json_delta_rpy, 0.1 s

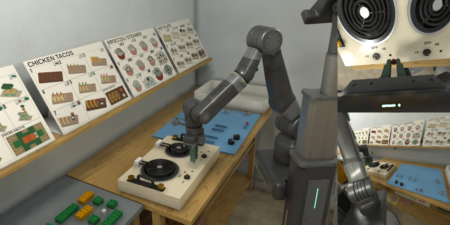R -32 455 123, 0 0 -100, 86 -51 0, 14. Base. Camera -1191 588 830, 92 -3 -39, -4 -100 -3

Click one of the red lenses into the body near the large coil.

{"arm": {"position": {"x": -3.0, "y": 3.0, "z": -6.4}, "grip": 0.00}}
